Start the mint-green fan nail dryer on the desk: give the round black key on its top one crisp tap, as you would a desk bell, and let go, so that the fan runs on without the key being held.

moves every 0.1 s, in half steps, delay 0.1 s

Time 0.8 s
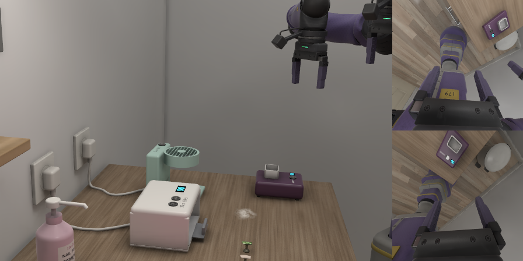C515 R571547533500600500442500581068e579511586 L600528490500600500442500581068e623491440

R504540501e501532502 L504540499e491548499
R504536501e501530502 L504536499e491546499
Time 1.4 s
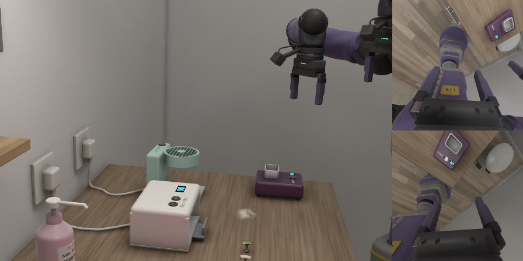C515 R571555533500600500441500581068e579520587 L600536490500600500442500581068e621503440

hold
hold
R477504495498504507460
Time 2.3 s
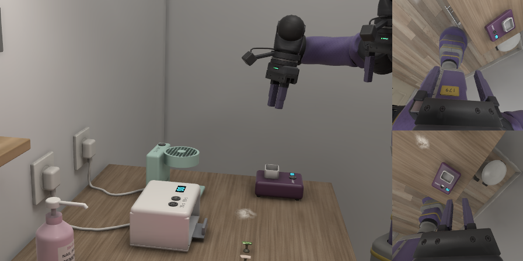C515 R549559529484599494451497587010e574530582 L600537490500600500442500581068e621504440

R397516484492516526500
R398518483490514527500
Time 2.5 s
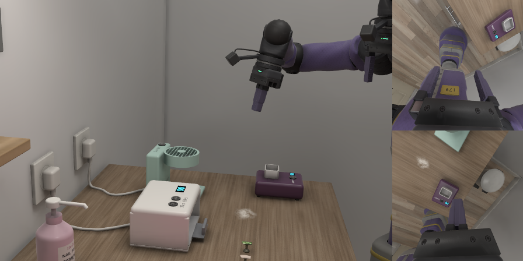C515 R537562527476597492456497590000e572535578 L600537490500600500442500581068e621504440

R398516483490514527500
R398516483490516527500
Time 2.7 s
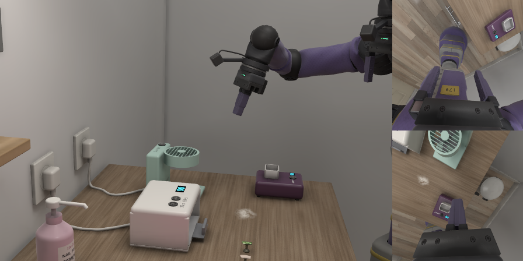C515 R526564525468594490462496592000e570539574 L600537490500600500442500581068e621504440

R398518483490516525500
R398518483490516527500
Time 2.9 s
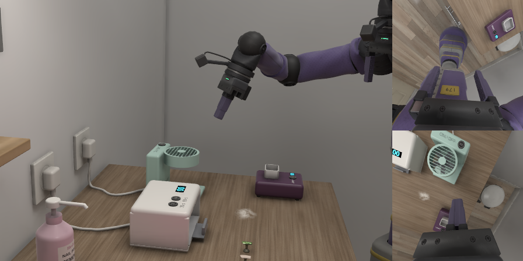C515 R514566523459591489467497594000e568542569 L600537490500600500442500581068e621503440

R403516483492514526500
R414514486493512522500
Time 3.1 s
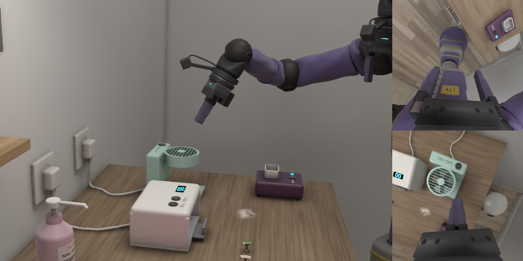C515 R500569521449585488475498597000e565545560 L600537490500600500442500581068e621503440

R428512489494512519500
R446510491495508517500
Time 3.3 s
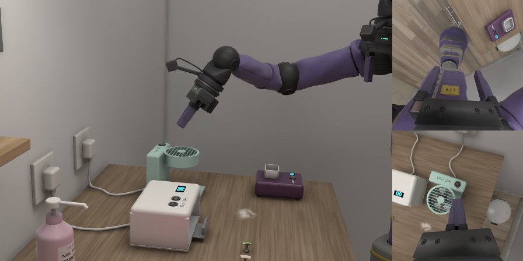C515 R493570520444582488478499598000e564545557 L600537490500600500442500581068e621503440

R466506493496506512500
R484500497
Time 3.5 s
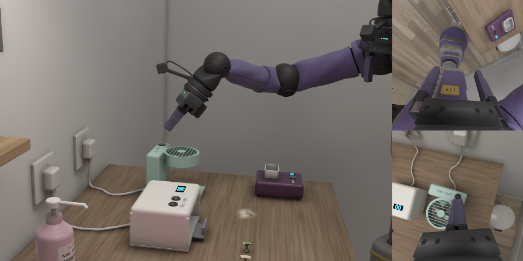C515 R485572519439578489482500598000e562545551 L600537490500600500442500581068e621503440

R497498499499500504500
hold
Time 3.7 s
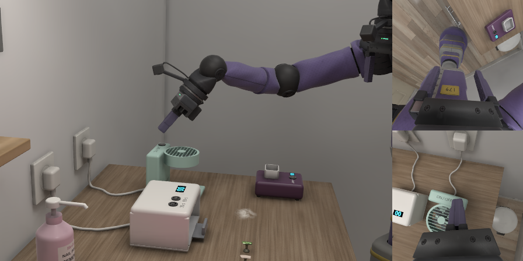C515 R483572518438577489483500599000e562545550 L600537490500600500442500581068e621503440

hold
hold
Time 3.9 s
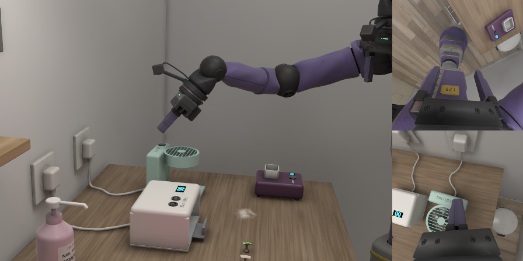C515 R483573518437577489482500598000e562545550 L600537490500600500442500581068e621503440

hold
R506496500
R508494499
hold
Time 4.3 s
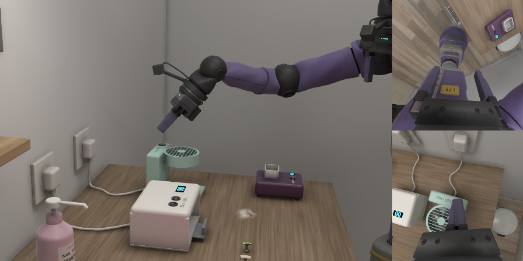C515 R483572518437577489482500598000e562545551 L600537490500600500442500581068e621503440

hold
R504518499500502500500
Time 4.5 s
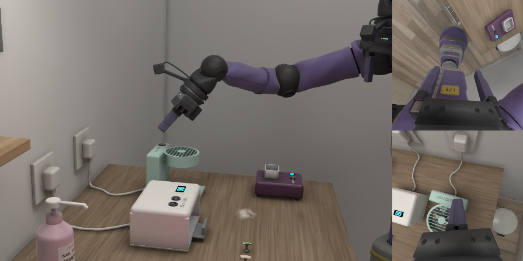C515 R484572518437577489482500598000e563545551 L600537490500600500442500581068e621503440

R504538499
R504532499
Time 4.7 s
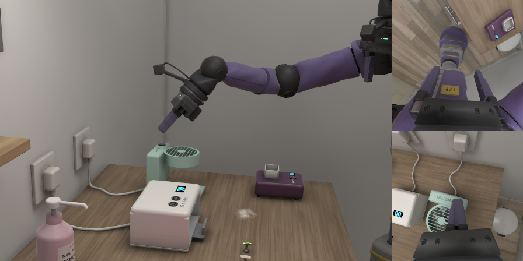C515 R483575518437577489483500599000e563547550 L600537490500600500442500581068e621503440

R504518499
R504512501
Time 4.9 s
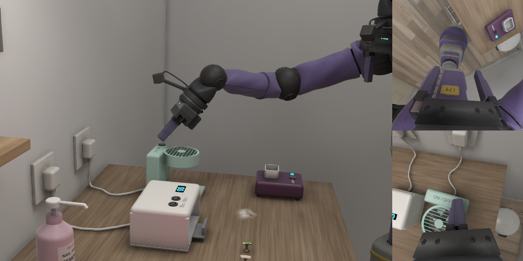C515 R483578518437577489483500599000e563547550 L600537490500600500442500581068e621503440

R506506500
R506488500
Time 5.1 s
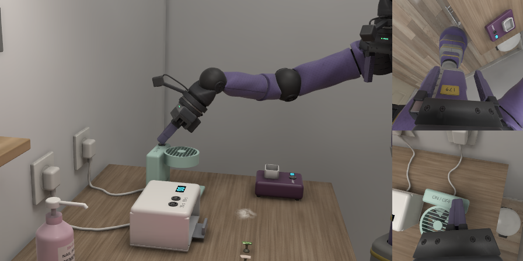C515 R483580518437577489483500599000e563548550 L600537490500600500442500581068e621503440

R506468500500500500540
R516446503500500500540
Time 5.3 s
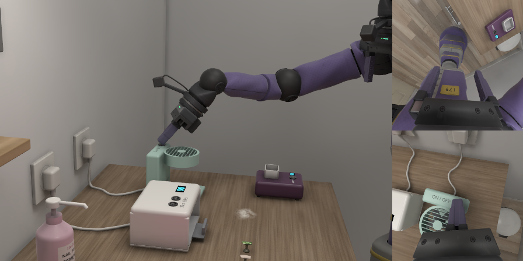C515 R483579518437577489483500599000e563548550 L600537490500600500442500581068e621503440

R529430505500500500540
R549428508500500500540
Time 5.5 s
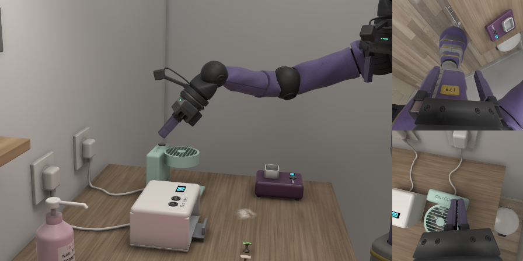C515 R484574518437577489483500599009e563546551 L600537490500600500442500581068e621503440

R565434511500500500540e510486547
R568452512500500500530
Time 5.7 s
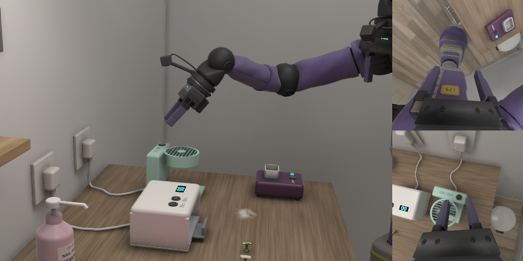C515 R491564519437577489483500599045e564544559 L600537490500600500442500581068e621503440

R561468510
R546484505
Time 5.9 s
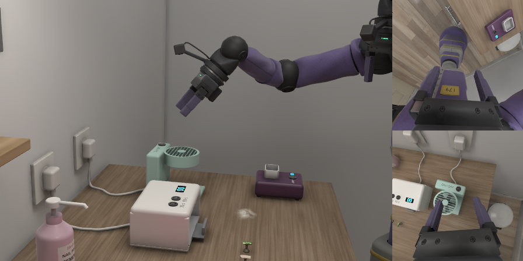C515 R497560520436576489483500599067e565543562 L600537490500600500442500581068e621503440

R531492504
R518496502
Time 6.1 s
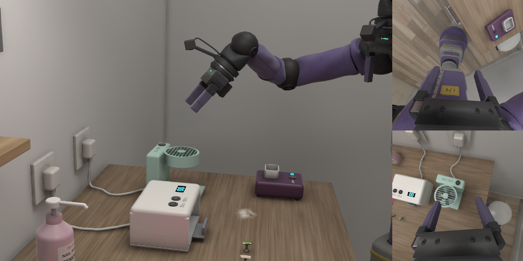C515 R502558521436576490483500599068e567543566 L600537490500600500442500581068e621503440

hold
hold
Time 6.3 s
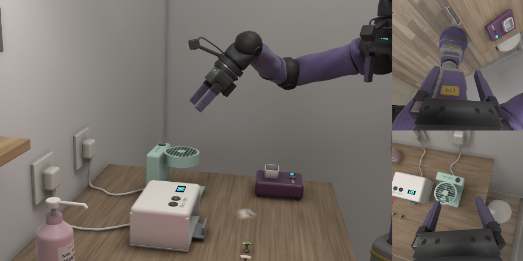C515 R503558521437577490483500599068e567543566 L600537490500600500442500581068e621503440

hold
hold
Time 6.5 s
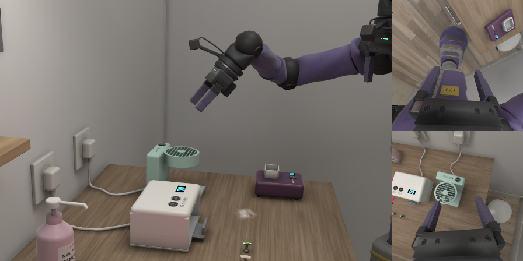C515 R503558521437577489483500599068e567543566 L600537490500600500442500581068e621503440

hold
hold
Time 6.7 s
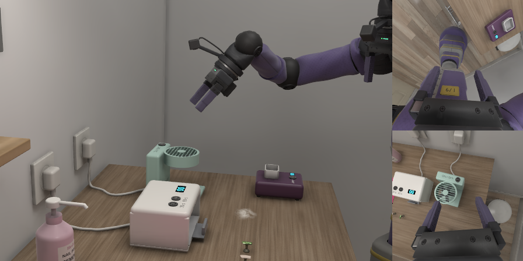C515 R503558521437577489483500599068e567543566 L600537490500600500442500581068e621503440

hold
hold
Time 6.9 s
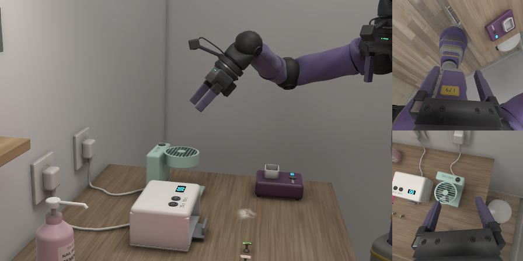C515 R503558521437577489483500599068e567543566 L600537490500600500442500581068e621503440

hold
hold
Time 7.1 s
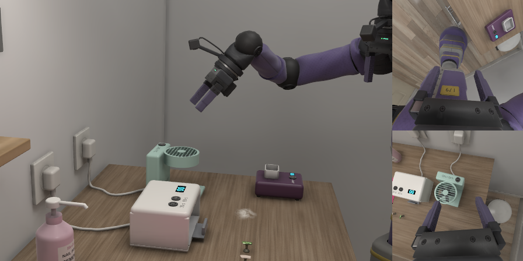C515 R503558521437577489483500599068e567543566 L600537490500600500442500581068e621503440

hold
hold
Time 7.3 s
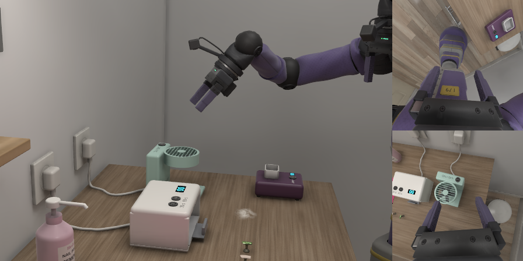C515 R503558521437577489483500599068e567543566 L600537490500600500442500581068e621503440

hold
hold
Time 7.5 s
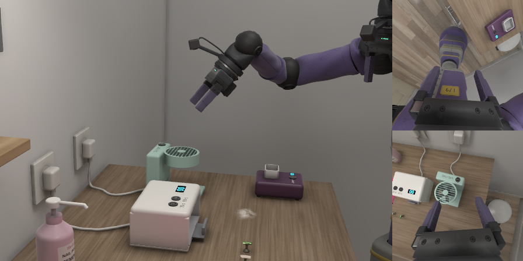C515 R503558521437577489483500599068e567543566 L600537490500600500442500581068e621503440

hold
hold
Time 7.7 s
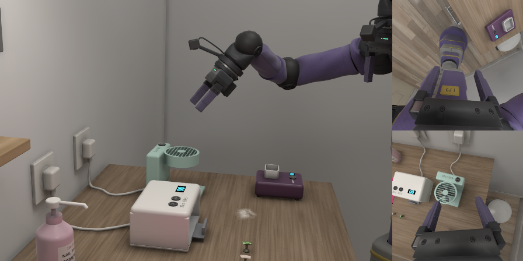C515 R503558521437577489483500599068e567543566 L600537490500600500442500581068e621503440

hold
hold
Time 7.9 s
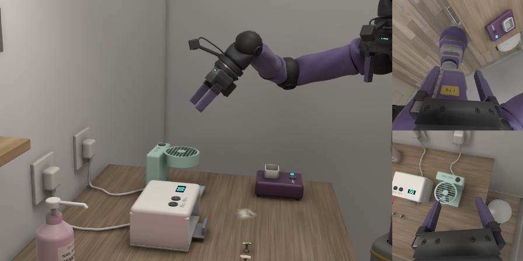C515 R503558521437577489483500599068e567543566 L600537490500600500442500581068e621503440

hold
hold
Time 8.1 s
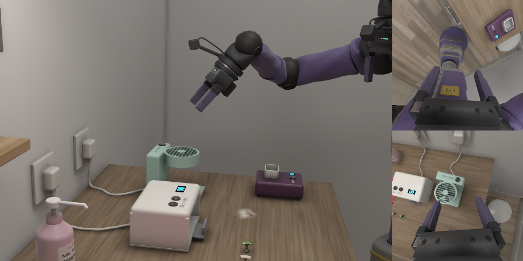C515 R503558521437577489483500599068e567543566 L600537490500600500442500581068e621503440

hold
hold
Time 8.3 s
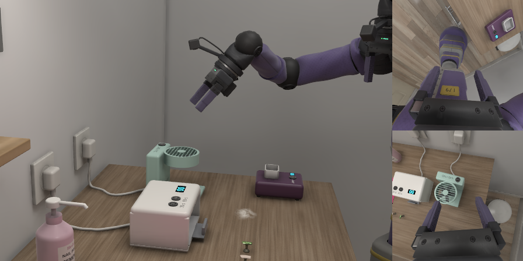C515 R503558521437577489483500599068e567543566 L600537490500600500442500581068e621503440

hold
hold
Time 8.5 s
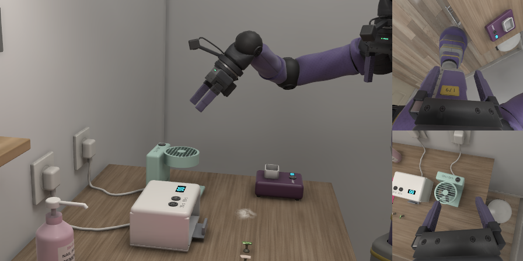C515 R503558521437577489483500599068e567543566 L600537490500600500442500581068e621503440

hold
hold
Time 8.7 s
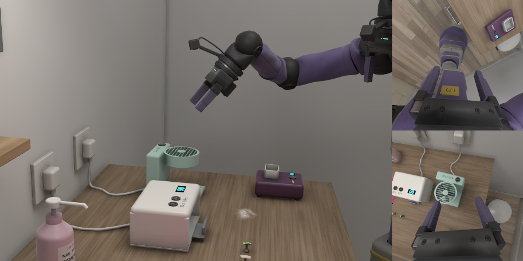C515 R503558521437577489483500599068e567543566 L600537490500600500442500581068e621503440

hold
hold
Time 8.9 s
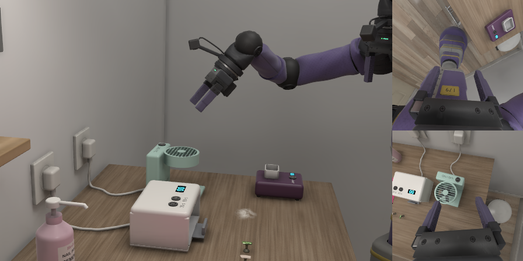C515 R503558521437577489483500599068e567543566 L600537490500600500442500581068e621503440

hold
hold
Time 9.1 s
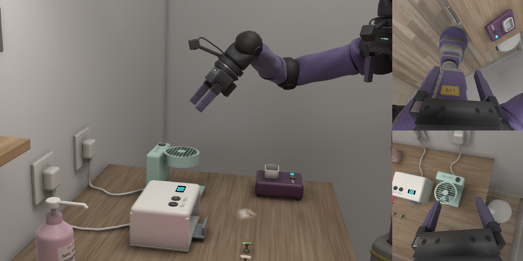C515 R503558521437577489483500599068e567543566 L600537490500600500442500581068e621503440

hold
hold
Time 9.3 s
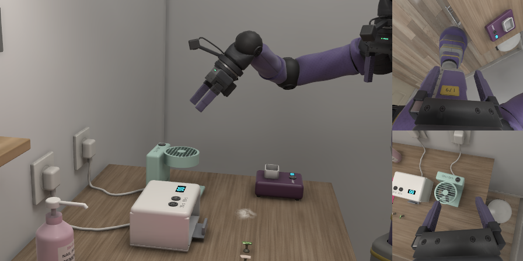C515 R503558521437577489483500599068e567543566 L600537490500600500442500581068e621503440

hold
hold
